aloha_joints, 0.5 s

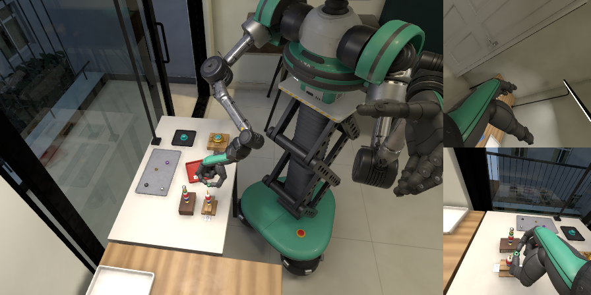R joints 60 14 -85 89 15 -100 148, 517 -3 115, 43 20 -88, 42 -91 0, 3, tips 18 33 106, 18 58 109, 6 43 69, -10 41 61, -21 40 55. L joints 44 23 24 129 15 -94 105, 477 416 612, 95 -30 6, -30 -90 31, 96, tips 15 12 123, 21 -106 124, 4 -106 125, -13 -107 122, -28 -104 102. Torso joints 348. Camera 821 504 912, -41 -56 -72, -78 62 -4
[0.769, 0.400, 0.417, 2.259, 0.255, -1.648, 1.838, 1.00, 0.015, 0.012, 0.123, 0.021, -0.106, 0.124, 0.004, -0.106, 0.125, -0.013, -0.107, 0.122, -0.028, -0.104, 0.102, 1.042, 0.237, -1.491, 1.546, 0.265, -1.738, 2.577, 0.03, 0.018, 0.033, 0.106, 0.018, 0.058, 0.109, 0.006, 0.043, 0.069, -0.010, 0.041, 0.061, -0.021, 0.040, 0.055, 0.348]

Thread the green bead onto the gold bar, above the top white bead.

[0.769, 0.400, 0.418, 2.258, 0.255, -1.647, 1.837, 1.00, 0.015, 0.012, 0.123, 0.021, -0.106, 0.124, 0.004, -0.106, 0.125, -0.013, -0.107, 0.122, -0.028, -0.104, 0.102, 1.043, 0.226, -1.490, 1.523, 0.264, -1.725, 2.571, 0.00, 0.018, 0.034, 0.105, 0.018, 0.055, 0.107, 0.006, 0.043, 0.069, -0.010, 0.040, 0.061, -0.021, 0.040, 0.055, 0.348]
